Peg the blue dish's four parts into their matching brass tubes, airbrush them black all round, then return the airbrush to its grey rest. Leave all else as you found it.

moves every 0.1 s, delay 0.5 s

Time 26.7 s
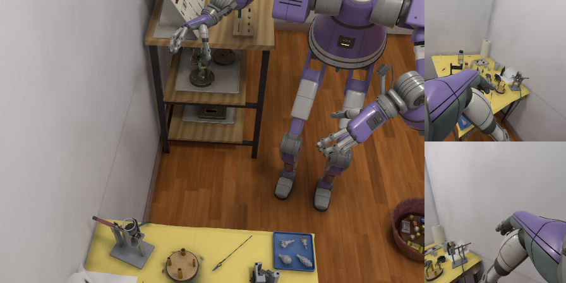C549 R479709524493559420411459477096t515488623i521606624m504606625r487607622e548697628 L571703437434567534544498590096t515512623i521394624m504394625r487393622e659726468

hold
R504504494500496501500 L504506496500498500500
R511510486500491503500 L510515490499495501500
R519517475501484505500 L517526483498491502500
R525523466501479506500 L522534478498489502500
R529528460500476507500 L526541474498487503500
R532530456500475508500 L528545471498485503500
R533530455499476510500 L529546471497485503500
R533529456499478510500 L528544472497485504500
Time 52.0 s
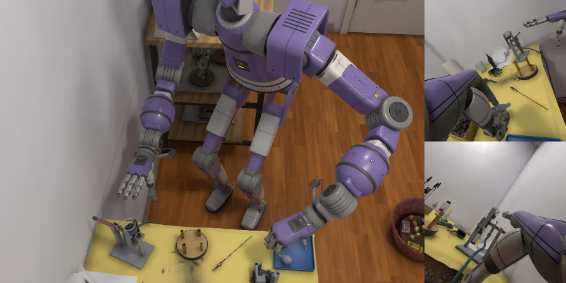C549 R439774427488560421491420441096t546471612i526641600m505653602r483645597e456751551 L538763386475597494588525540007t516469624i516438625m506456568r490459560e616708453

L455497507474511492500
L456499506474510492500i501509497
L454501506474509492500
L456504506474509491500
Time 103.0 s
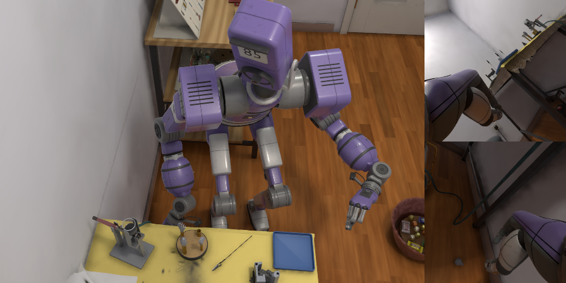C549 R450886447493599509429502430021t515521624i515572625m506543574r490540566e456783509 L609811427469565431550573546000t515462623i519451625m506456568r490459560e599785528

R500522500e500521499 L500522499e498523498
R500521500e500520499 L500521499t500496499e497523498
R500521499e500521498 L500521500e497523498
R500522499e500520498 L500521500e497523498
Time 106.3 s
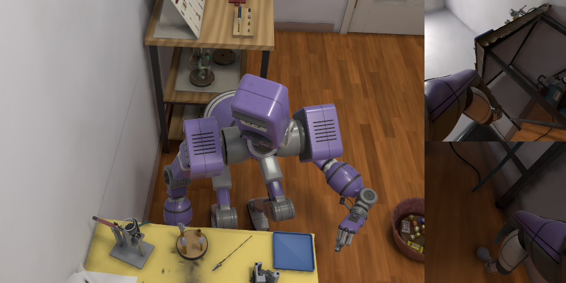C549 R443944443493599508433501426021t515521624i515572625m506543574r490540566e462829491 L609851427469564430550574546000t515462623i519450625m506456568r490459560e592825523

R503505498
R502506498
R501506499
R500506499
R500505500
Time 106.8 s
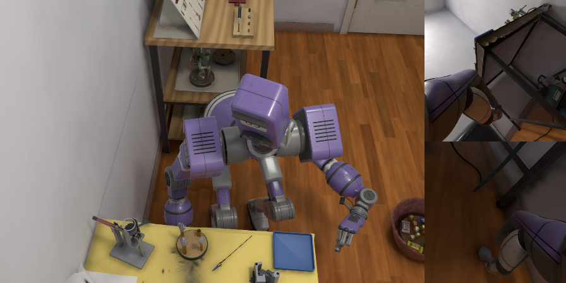C549 R443945443493599508433501426021t515521624i515572625m506543574r490540566e463830490 L609851427469564430550574546000t515462623i519450625m506456568r490459560e592825523

R500505500
R500506500 Li500498500
R500506500
R500506500
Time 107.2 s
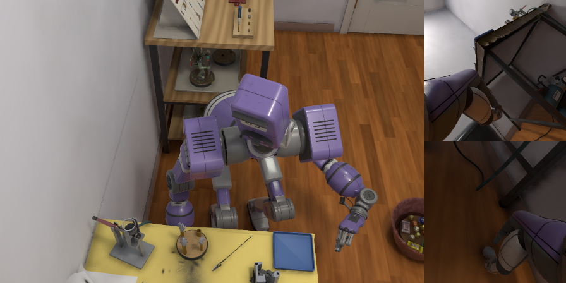C549 R444948442493599508433501426021t515521624i515572625m506543574r490540566e464831487 L609851427469564430550574546000t515462624i519451625m506456568r490459560e592825523

R500505500
R500500501i500501501
Ri500502501
hold
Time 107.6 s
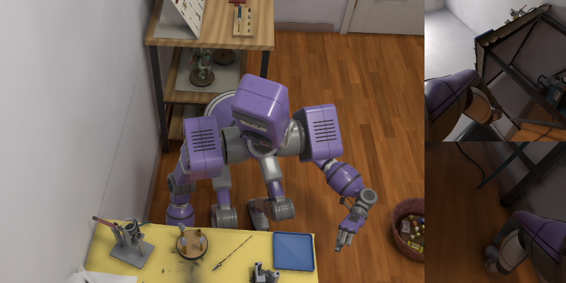C549 R444950442493599508433501426021t515521624i515572625m506543574r490540566e465833484 L609851427469564430550574546000t515462624i519451625m506456568r490459560e592825523

hold
Ri500502501
hold
Rt500503500i500498500
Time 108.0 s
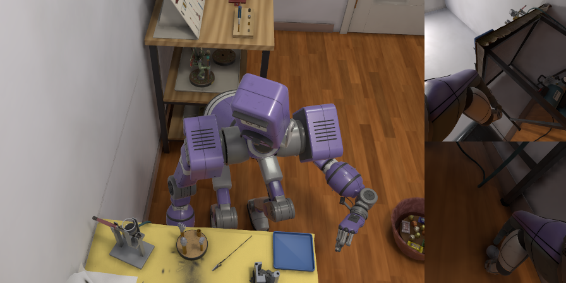C549 R444951442493599508433501426021t515521624i515572625m506543574r490540566e466833482 L609851427469564430550574546000t515462624i519451625m506456568r490459560e592825523

R500500500t500505500i500495500
hold
Rt500504500i500495500
Rt500504500i500494500
Rt500504500i500494500
Rt500504500i500493499
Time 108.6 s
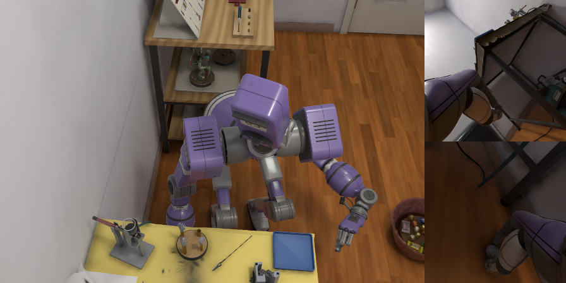C549 R444951442493599508433501426020t515522624i515571626m506543574r490540566e466833483 L609851427469564430550574546000t515462624i519451625m506456568r490459560e592825523

Rt500504500i501492499
Rt500501500i501495499
Rt500506498i501492498m500500499r500500499
Rt500510497i501488496m500500497r500500497
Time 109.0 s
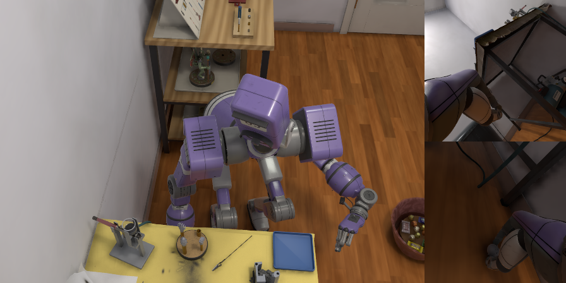C549 R444951442493599508433501426013t515527624i515568626m506543574r490540566e466833483 L609851427469564430550574546000t515462624i519451625m506456568r490459560e592825523

hold
Rt501511497m500500497r500500497
R500498500m500500497r500500497
R500493500m500500497
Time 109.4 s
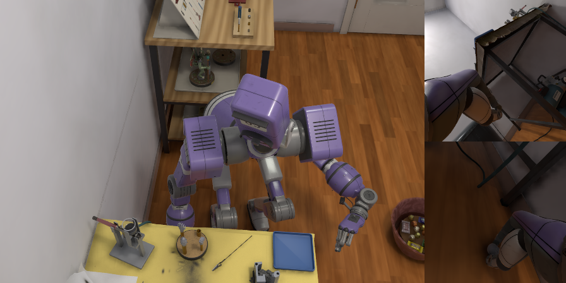C549 R444950442493599508433501426010t515529625i515565626m506543574r490540566e466833483 L609851427469564430550574546000t515462624i519451625m506456568r490459560e592825523

R500487500t501510497m500500497r500501497
R501483501
R502480502m500500497r500501497
R504475503
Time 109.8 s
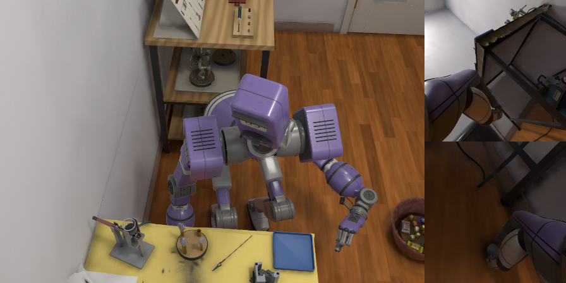C549 R444951442493599508433501426009t515529624i515563625m506544571r490540563e466833483 L609851427469564430550574546000t515462624i519451625m506456568r490459560e592825523

R506470505
R507467506m500500497r500501498
R507468506
R506472505e490485519
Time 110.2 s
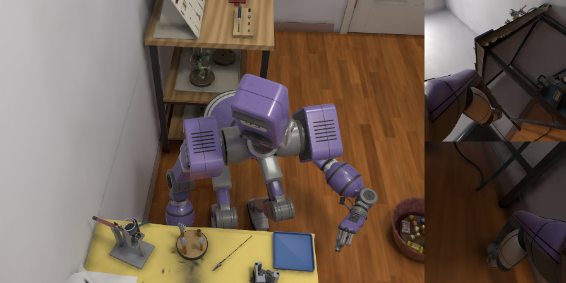C549 R445946442493599508433501426009t515529624i515563625m506544568r490541559e464831489 L609851427469564430550574546000t515462624i519451625m506456568r490459560e592825523

R505479504m500501499r500501499e492488513
R503488502e495493507
Re499498502
R500500500
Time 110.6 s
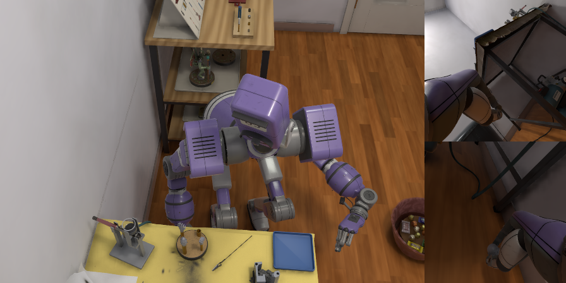C549 R446936444493599508433501426009t515529624i515563625m506544566r490541557e460824500 L609851427469564430550574546000t515462624i519450625m506456568r490459560e592825523

hold
hold
R500498500 L500498500
R500495500e499496501 L500495500e499497500
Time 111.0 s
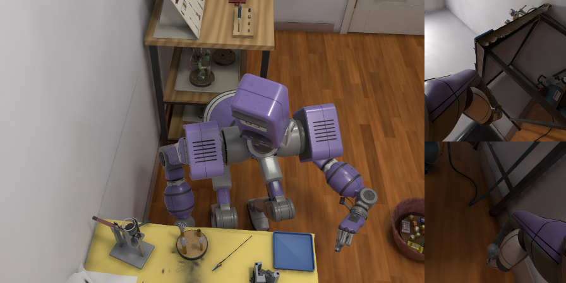C549 R449925446493599508433501426009t515529624i515563625m506545563r490543555e457819507 L609851427469564430550574546000t515462624i519450625m506456568r490459560e592825523

R499491500e499493501 L500491500e498494500
R500487500e499489502 L500486500e498491500
R500483500e498486503 L500482500e499488501
R500478499e497482504 L500478500e500485502
R500474499e497480505 L500474500e500482502
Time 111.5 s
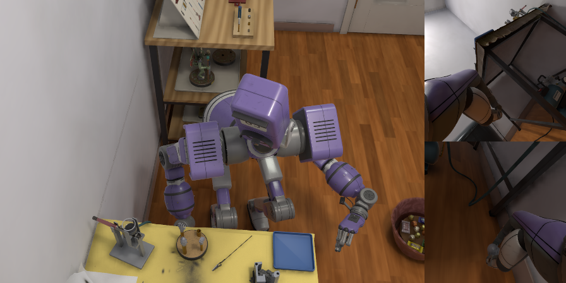C549 R449925446493599508433501426009t515529624i515563625m506545563r490543555e457819507 L609851427469564430550574546000t515462624i519450625m506456568r490459560e592825523

R500473500499501500500e497479505 L500473500e501481502
R500475500e497479504 L500474500e501481501
R500476499e498480503 L500475500499500500500e501481501
R500478499e499481502 L500477500e500480500
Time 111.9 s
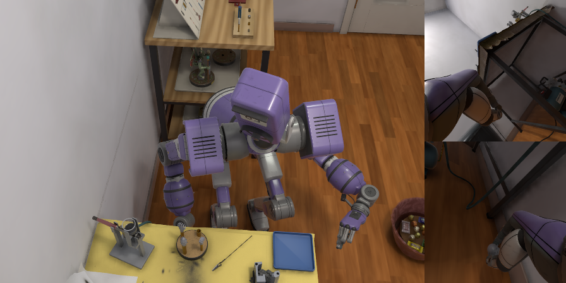C549 R449919446493599508433501426009t515529624i515563625m506545563r490543555e456815508 L609845427469564430550574546000t515462623i519450625m506456568r490459560e592821523

R500479499e500481501 L500479500e500480500
R500479499e500481501 L500479500e500480500
R500477499e499479502 L500477500e501479500
R500478500e500479502 L500478500i500498500e501479500
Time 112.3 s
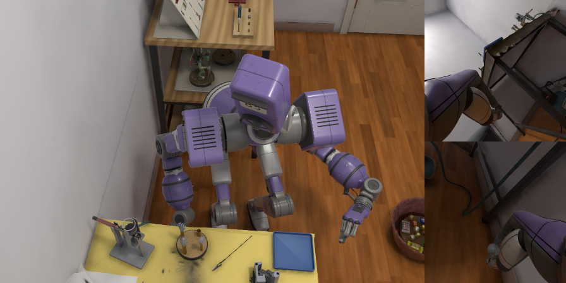C549 R449908445493600507433501426009t515529624i515563625m506545563r490543555e454806510 L609834427469564430550574546000t515462623i519450625m506456568r490459560e592814524

R500478500e500480502 L500478499i500498500e501479500
R501479500e500480501 L500479499i500498500e501479500
R501479500e500480501 L500479500i500498500e500479500
R500480500e500481500 L500480500i500498500e500479500
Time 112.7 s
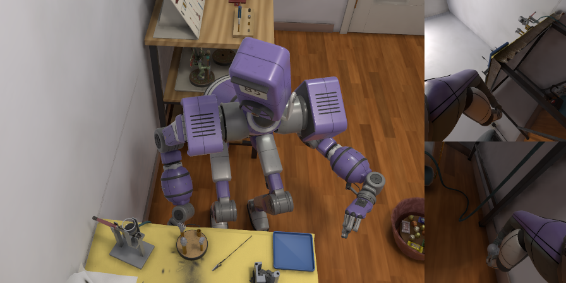C549 R449899445493600507432501426009t515529624i515563625m506545563r490543555e454798511 L609824427469564429550574545000t515462623i519450625m506456568r490459560e592806524

R500478500e500479501 L500478500i500498500e500478500
R500479500e500479501 L500479500i500498500e500478500
R500477500e500479501 L500477500i500498500e500478501
R500478500e500479501 L500478500e500478501
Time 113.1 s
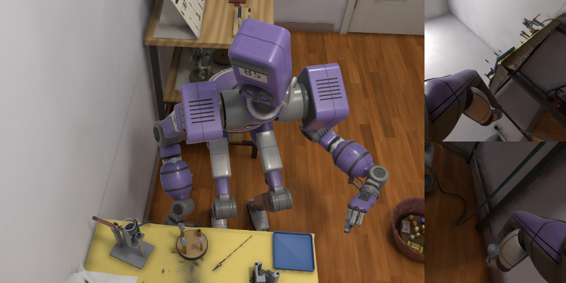C549 R449890445493600507432501426009t515529624i515563625m506545563r490543555e454789511 L609815427469564429550574545000t515462623i519450625m506456568r490459560e592797525

R500478500e500479501 L500478500e501478501
R500480500e500480501 L500480500e500479500
R500478500e500480501 L500479500e500479500
R500478500e499479502 L500478500e500479500
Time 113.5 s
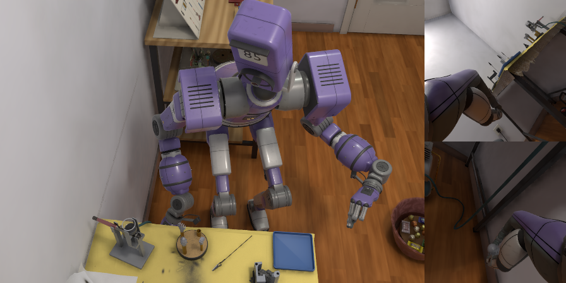C549 R449881445493600507433501426009t515529624i515563625m506545563r490543555e454781512 L609806427469564429550574545000t515462623i519450625m506456568r490459560e592788525

R500478500e499480502 L500478500e501480501
R500480500t500511497i502490498e500481501 L500480500e501481500
R500480500e500481501 L500480500e500480500
R500480501e500481501 L500480500e500480500
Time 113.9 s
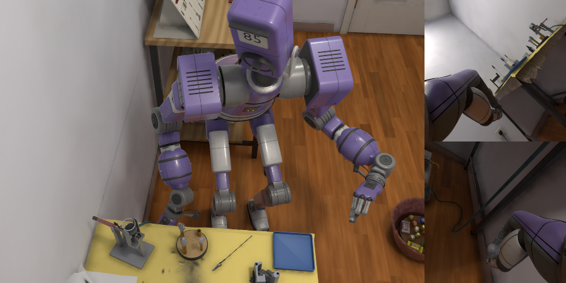C549 R449872445493600507433501426009t515529624i515563625m506545563r490543555e454772512 L609797426469564429550574545000t515462623i519450625m506456568r490459560e593779525

R500478501e499480502 L500478500e501480500
R500478500e499480501 L500479500e501480500
R500478500e499480501 L500479500e501480500
R500479500e499480501 L500478500e501480500
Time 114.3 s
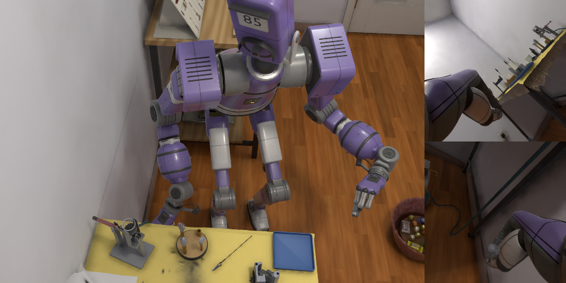C549 R449863445493600507433501426009t515530624i515563626m506545563r490543555e454764513 L609789427469564429550574545000t515462623i519450625m506456568r490459560e593771525

R500479501e499480501 L501478500e501480500
R500481501e500481500 L500481500e500480500
R500484501501500500500e501482499 L500485500501500500500e499481500
R500489501e501487499 L500490501e499486500
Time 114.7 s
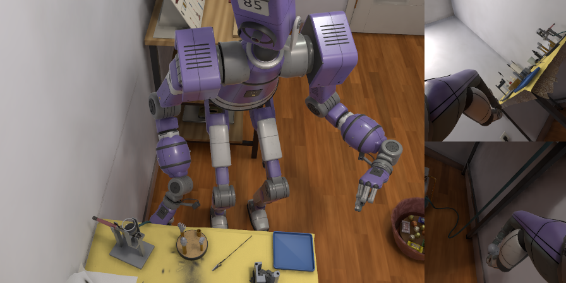C549 R449854445493600507432501426009t515530624i516563626m506545563r490543555e453756514 L609780426469564429550574545000t515462623i519450625m506456568r490459560e593762525

R500493501e500493500 L500494501e500492500
hold
Li500499500
Rt502511497
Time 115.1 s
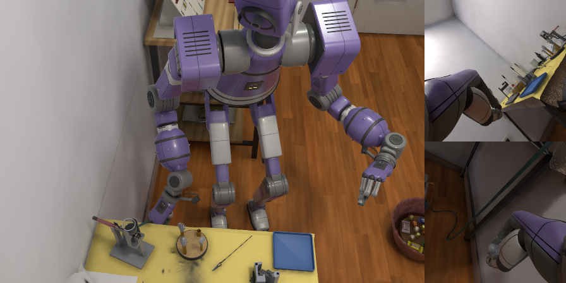C549 R449846445493600507432501426009t515530624i516563626m506545563r490543555e453748514 L609771426469564429550574545000t515462623i519450625m506456568r490459560e593754525

hold
hold
R506487502497500498500
R513473505493499495500
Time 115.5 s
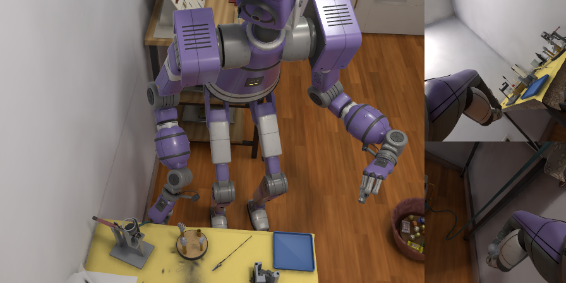C549 R449844446493599508432501426009t515530624i516563626m506545563r490543555e453744514 L609770427469564430550574546000t515462623i519450625m506456568r490459560e593750525

R520459508489499491500
R524451508487500489500
R527446509486500488500e495469539
R528444509485499488500e498468537 Li500498500
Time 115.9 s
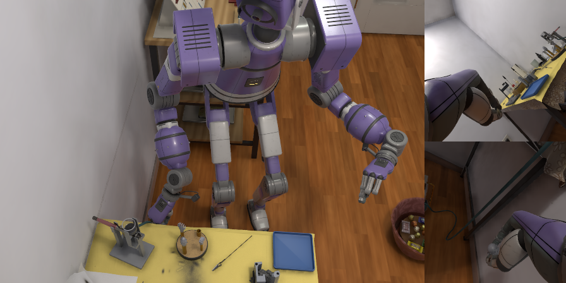C549 R449843446493599508432501426009t516530624i516563626m506545563r490543555e453744514 L609770427469564430550574546000t515462623i519451625m506456568r490459560e593750525

R528444509485499488500e503467537
R528445508485499488500e510467536
R531448504485498487500e512470530
R535453499486496485500
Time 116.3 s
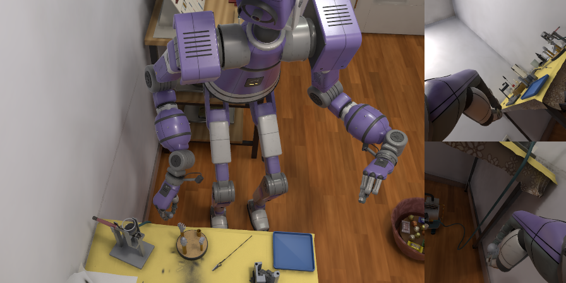C549 R458826448506600493433499426009t516530624i516563626m506545563r490543555e451736526 L609769427469564430550574546000t515462623i519451625m506456568r490459560e593750525

R542465489489493484500
R547475480491490483500
R550480473492489483500e484518479
R550482472493489483500e481523472
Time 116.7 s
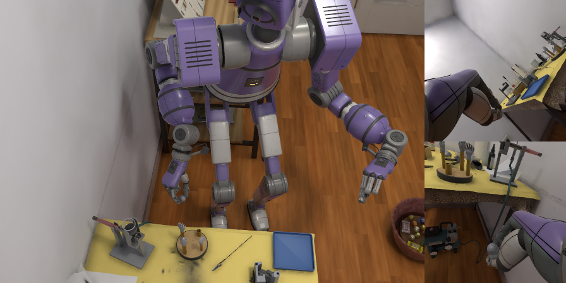C549 R470803451523594473434495425009t516530624i516563626m506545563r490543555e452723541 L609769427469564430550574546000t515462623i519451625m506456568r490459560e593750525

R551483472494489484500
R551483472495490485500
R552483471496491487500
R551483472497493489500
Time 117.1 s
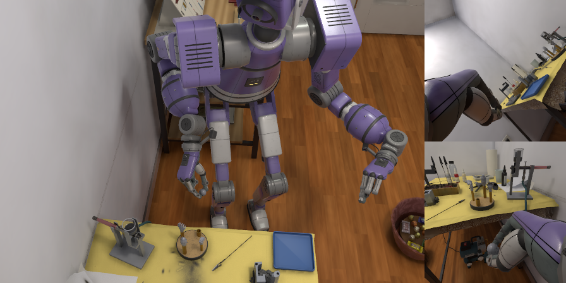C549 R489789445546581464441498419009t516530624i516563626m506545563r490543555e453718545 L609769427469564430550574546000t515462623i519451625m506456568r490459560e593750525

R551483472497495491500
R552482472497497491500e524531465
R554482472497499492500e534529468
R553482472497500494500e539526468
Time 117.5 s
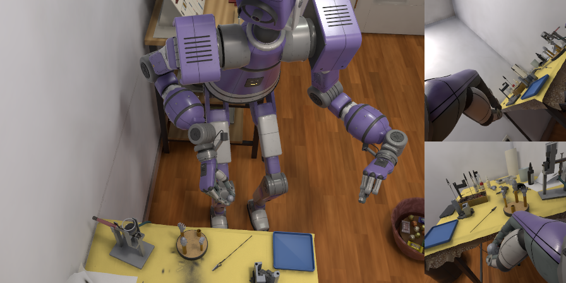C549 R511782434567566466453503412009t516530624i516563626m506545563r490543555e448729533 L609769427469564430550574546000t515462623i519451625m506456568r490459560e593750525

R553482473497502495500e539523463
R552482474497505496500e534520457
R554482473496507496500e537517452
R553482474496508496500e539512450 Lt500497498
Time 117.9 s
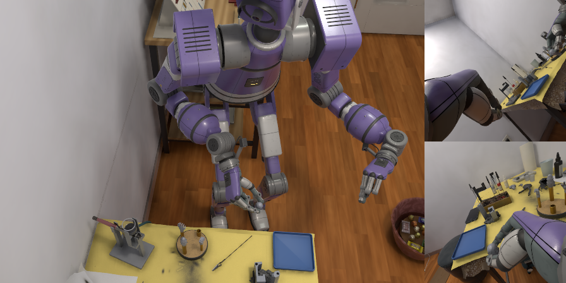C549 R533774423577555468459504409009t516530624i516563626m506545563r490543555e455742519 L609769427469564430550574546000t515462623i519451625m506456568r490459560e593750525

R552482475496509497500e545506456
R549483476495510497500e547500460
R540487481496508497500e537497467 Lt500497499
R529490486497506498500e526496472
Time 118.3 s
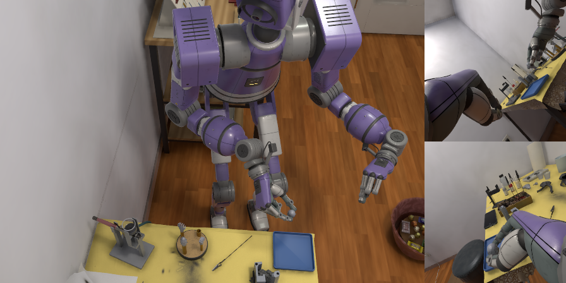C549 R555767412579548462455503411009t516530624i516563626m506545563r490543555e470752504 L609769427469564430550574546000t515462623i519451625m506456568r490459560e593750525

R515495493e514497484
hold
hold
hold
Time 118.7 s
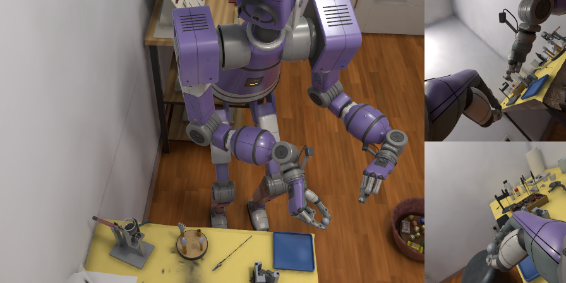C549 R576759401575541449444500417009t516530624i516563626m506545563r490543555e488755486 L609769427469564430550574546000t515462623i519451625m506456568r490459560e593750525

hold
hold
Lt500496499 B499500494
B497499483
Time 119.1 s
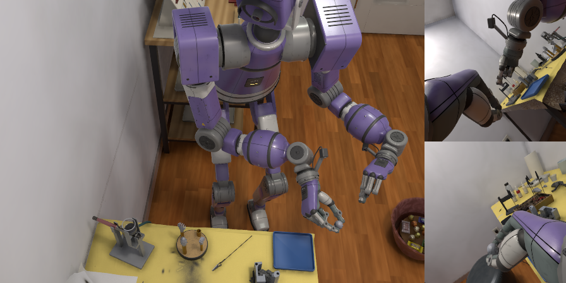C549 R581757398574539445441499419009t516530624i516563626m506545563r490543555e496754479 L609769427469564430550574546000t515462623i519451625m506456568r490459560e593750525

B495498470
B493498458
B491498447
Li499498500 B490497439
B488496430
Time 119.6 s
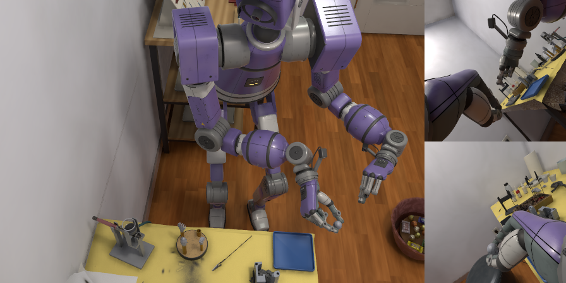C549 R580758398573539445440500420009t516530624i516563626m506545563r490543555e495754479 L608769426468564430550574545000t515462623i519451625m506456568r490459560e593750525

B487496423
Li500498500 B486497420
Li500498500 B486497419
Li500498500 B486497420
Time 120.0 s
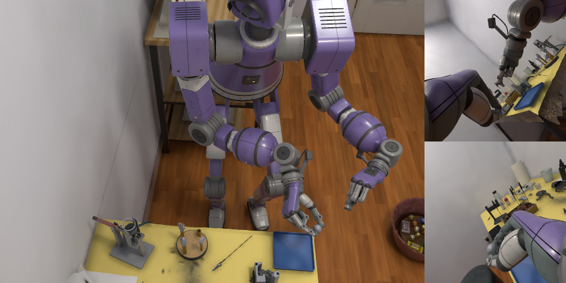C549 R564758395566539436431500428009t516530624i516563626m506545563r490543555e491754485 L595769419460564435555574539000t514462623i519451625m506456568r490459560e593750520

Li500498500 B487496420
Li500498500 B488496424
Li500498500 B489497431
R500500500500501500500 Li500498500 B490498439
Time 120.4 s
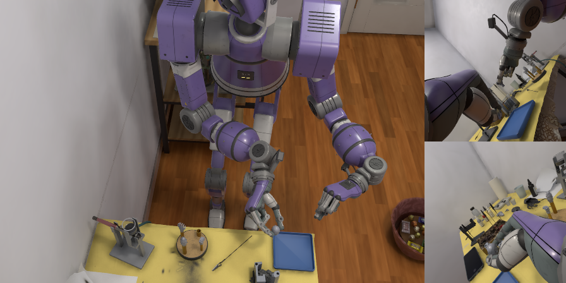C549 R535757395550539423417500445009t516530624i516563626m506545563r490543555e483754498 L571769412446564445563574525000t514462623i518451625m506456568r490459560e590750511

Li500498500 B491498448
Li500498500 B493498459
Li500498500 B495498472
R500500499 Li500498500 B497499484
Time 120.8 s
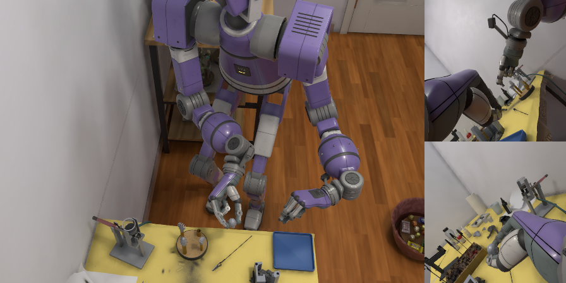C549 R506757401532539414406500465009t516530624i516563626m506545563r490543555e478754513 L544769409436564459567574511000t514462623i518451625m506456568r490459560e586750501

Li500498500
Li500498500
Li500498500
Li500498500
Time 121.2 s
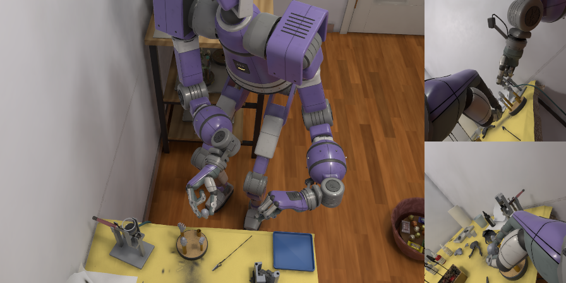C549 R489757408519539410402500479009t516530624i516563626m506545563r490543555e478754524 L529769411430564468568574502000t514462623i518451625m506456568r490459560e582750496

Li500498500
Li500498500
Li500498500
Li500498500
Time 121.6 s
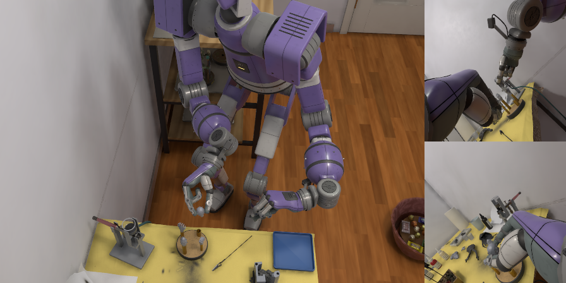C549 R487757409517539410402500481009t516530624i516563626m506545563r490543555e478754526 L526769412430564469567574500000t514462623i518451625m506456568r490459560e581750495

Li500498500
Li500498500
R500501500500500501500 Li500498500
R499510496500502506500e495499493 Li500498500
R498520492500503511500e489498485 Li500498500
R498525491501503512500t502510498i501489497e486496482 Li500498500
R498523493501502510500e487496483
R499519496500501506500e488496486
R500517499500501503500e488497489
R500510500e492498493
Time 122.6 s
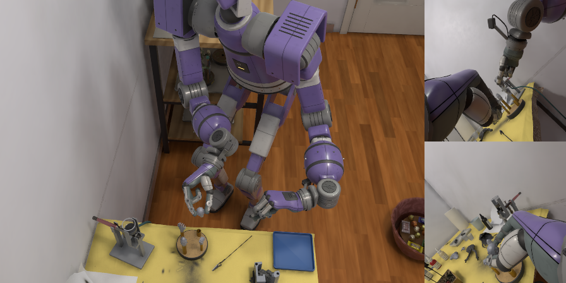C549 R487759409515540410402497482009t516530624i516563626m506545563r490543555e477754525 L526769412430564469567574500000t514462623i519451625m506456568r490459560e581750495

hold
hold
hold
R500501500
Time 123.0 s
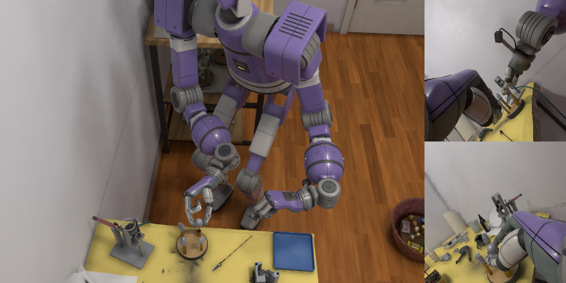C549 R486768406506542409403483485009t517530624i515563626m506545563r490543555e472752518 L526769411430564469568574500000t514462623i519451625m506456568r490459560e581750495

R500502499501500501500e497499497
R499503499501500502500t499510497e494498495
R499503499e493498495
R499505500e494498496
R500505500e494498496
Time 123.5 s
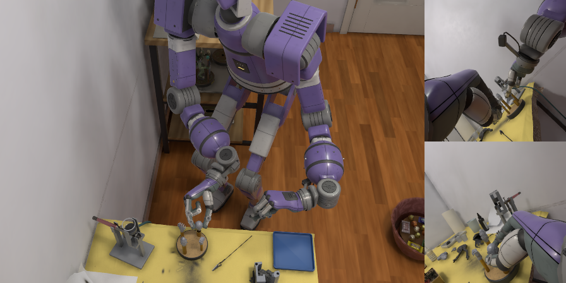C549 R485771406506542409403482486009t517530624i515563626m506545563r490543555e470752517 L526769411430564469567574500000t514462623i519451625m506456568r490459560e581750495

R500505500e494497495
R501506500e495498496
R500506500e496498496
R500506500e496498496
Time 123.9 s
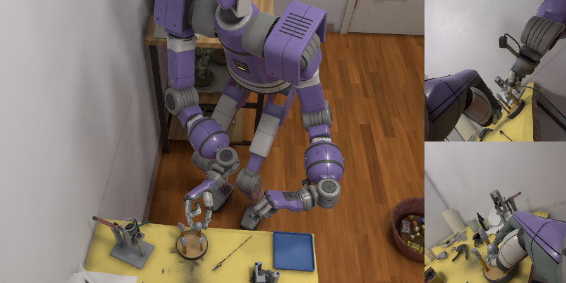C549 R485772405505542410403481486009t516530624i515563626m506545563r490543555e468751515 L526769411430564469567574500000t514462623i519451625m506456568r490459560e581750495

R500504500e496498496
R500504500
hold
R500502500
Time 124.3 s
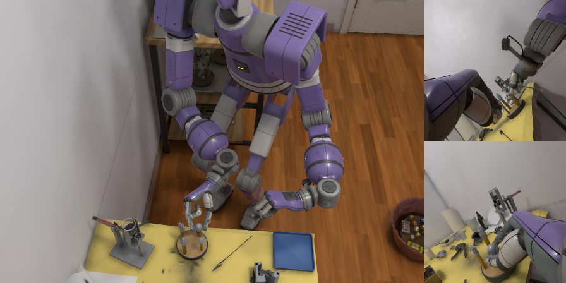C549 R485774405505542410403480486009t516530624i515563626m506545563r490543555e466750513 L526769411430564469567574500000t514462623i519451625m506456568r490459560e581750495

R500502500501500500500
hold
R500500500500500500500
hold
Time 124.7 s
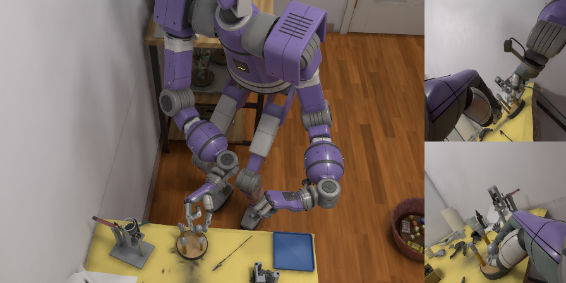C549 R485776405505542409403481486009t516530624i515563626m506545563r490543555e465750512 L526769411430564469567574500000t514462623i519451625m506456568r490459560e581750495

hold
hold
hold
hold
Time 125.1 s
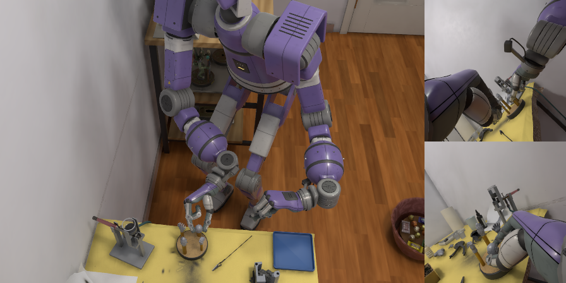C549 R485776406505543410403481486009t517530624i515563626m506545563r490543555e465750512 L526769412430564469567574500000t514462623i519451625m506456568r490459560e581750495

R500500500t499507498i501491497
R500500501t500502499i501497499
Rt500499500i500501500
R500498503t500499500i500502500
